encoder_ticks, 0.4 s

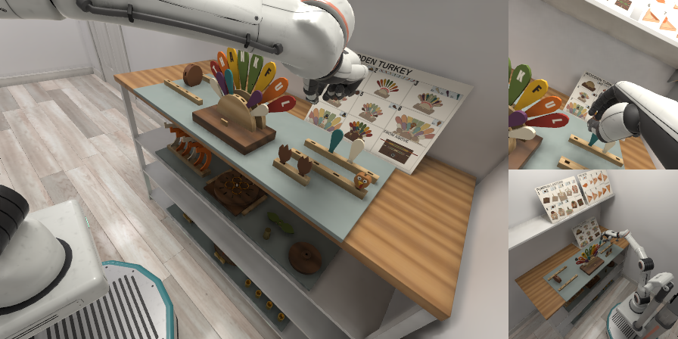R joints 27 14 84 44 56 -76, 745 -137 1072, 37 27 -89, 90 12 41, 11, tips 22 70 172, 30 102 178, 6 102 178, -14 57 94, -31 56 85. Torso joints 335. Base. Camera 253 -458 1297, 54 54 -65, 77 -62 12
2356,2202,3000,2550,2689,1184,11,22,70,172,30,102,178,6,102,178,-14,57,94,-31,56,85,335,0,0,2048

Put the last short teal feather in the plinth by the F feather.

2335,2343,2855,2525,2621,1149,12,22,70,172,30,102,178,6,102,178,-14,57,94,-30,56,85,335,0,0,2048
